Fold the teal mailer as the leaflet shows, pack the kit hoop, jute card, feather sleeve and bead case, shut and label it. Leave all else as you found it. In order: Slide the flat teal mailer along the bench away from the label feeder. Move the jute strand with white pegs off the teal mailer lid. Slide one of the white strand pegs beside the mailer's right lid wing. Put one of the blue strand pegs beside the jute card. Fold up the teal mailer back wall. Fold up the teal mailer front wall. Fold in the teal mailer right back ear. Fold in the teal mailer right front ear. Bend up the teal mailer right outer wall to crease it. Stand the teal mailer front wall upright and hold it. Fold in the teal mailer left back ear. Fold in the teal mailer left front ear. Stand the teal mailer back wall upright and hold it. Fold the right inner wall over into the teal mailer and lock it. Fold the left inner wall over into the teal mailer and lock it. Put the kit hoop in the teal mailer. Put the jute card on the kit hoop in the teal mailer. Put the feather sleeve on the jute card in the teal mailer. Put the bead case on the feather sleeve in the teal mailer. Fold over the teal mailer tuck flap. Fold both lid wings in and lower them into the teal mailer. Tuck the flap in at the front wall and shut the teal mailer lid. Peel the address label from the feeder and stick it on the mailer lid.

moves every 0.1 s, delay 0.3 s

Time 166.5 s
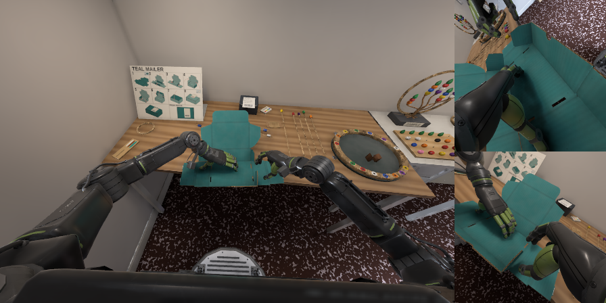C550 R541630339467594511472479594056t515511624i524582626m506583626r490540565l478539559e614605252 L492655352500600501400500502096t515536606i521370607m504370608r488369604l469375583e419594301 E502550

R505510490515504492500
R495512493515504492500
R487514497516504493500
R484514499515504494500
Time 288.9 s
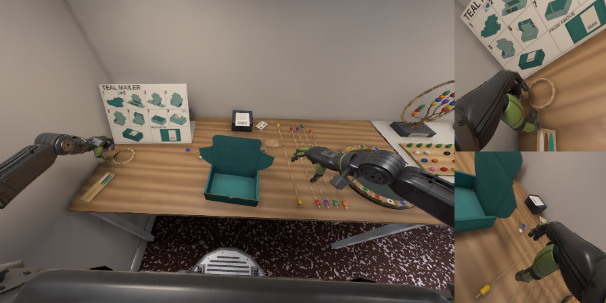C550 R574618333492599515453483587082t515498625i524595626m506595626r490540566l479539560e635569245 L371635359500600502511502401027t515482608i516425608m506456573r490460565l479461558e375573259 E502550

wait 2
L501516499
L501533499
L501537498
L500528499
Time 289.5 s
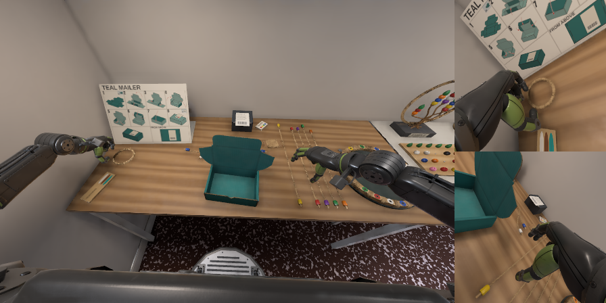C550 R574618333492599515453483587082t515498625i524595626m506595626r490540566l479539560e635569245 L370637359499600502511502401026t516482607i516424608m506456574r490460566l479461559e375574260 E502550

L501521500
L501518500
L500516499
L500515499
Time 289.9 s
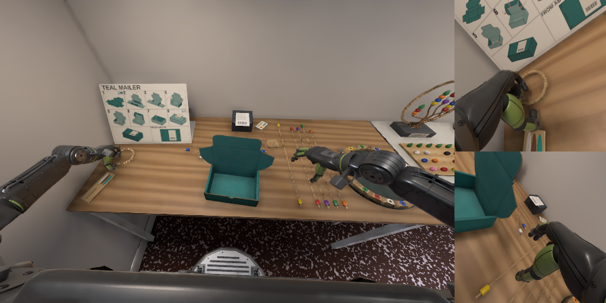C550 R574618333492599515453483587082t515498625i524595626m506595626r490540566l479539560e635569245 L371651359500600502511502401026t516482607i516424608m506456574r490460566l479461559e378581261 E502550

L500508499
hold
L501502499
hold
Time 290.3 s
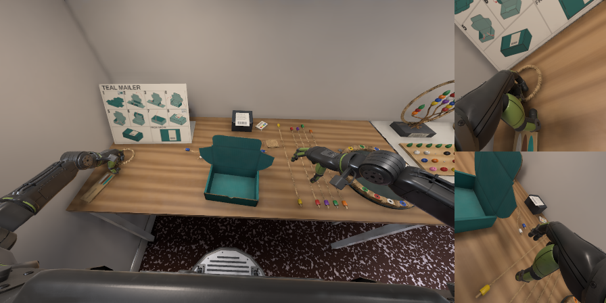C550 R574618333492599515453483587082t515498625i524595626m506595626r490540566l479539560e635569245 L371656359500600502511502401026t516481606i516424608m506456574r490460566l479461559e380584263 E502550

Lt500501500
L500501499
L500499499
Lt500501501
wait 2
Lt501495500i501505500
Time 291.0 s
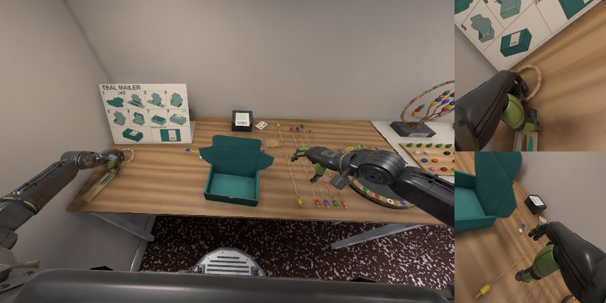C550 R574618333492599515453483587082t515498625i524595626m506595626r490540566l479539560e635569245 L371656359500600502511502401027t516482606i516424608m506456574r490460566l479461559e380584263 E502550

hold
Li501505500
Li500505500
Li500505500
Lt500502500i500505500
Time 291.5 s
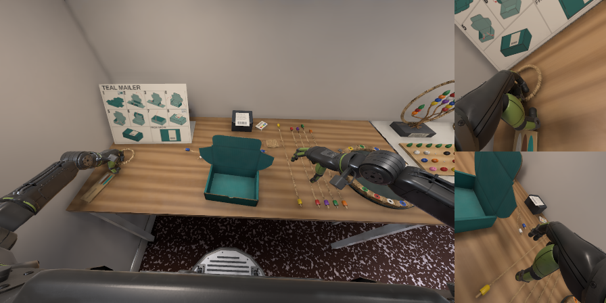C550 R574618333492599515453483587082t515498625i524595626m506595626r490540566l479539560e635569245 L371656359499600502511502401020t517478606i517429608m506456574r490460566l479461559e380584263 E502550

Lt500504500i501505500
Li501505500
Li501505500
L501499499i500505500
